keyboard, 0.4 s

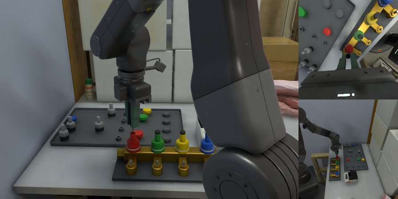R -50 343 654, -2 100 3, 59 3 -80, 13. Base. Camera 1228, 0 39 92, 100 1 0

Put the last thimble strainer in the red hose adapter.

> a1 f7 x4
